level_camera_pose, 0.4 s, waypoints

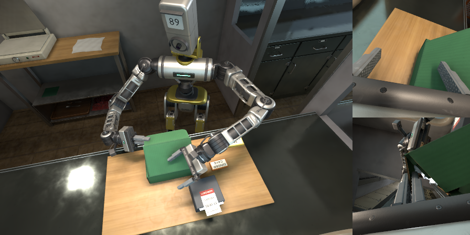R -152 628 382, 96 -19 -21, 8 90 -43, 5. L -29 660 250, -77 57 -28, -35 0 94, 110. Base. Camera 1731, -3 78 63, 100 4 0
R462657345596481479508590457005 L493665312423557472465500594110 B500500500

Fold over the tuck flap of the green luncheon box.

R462658345595476481510584447028 L493665312423557471465500594110
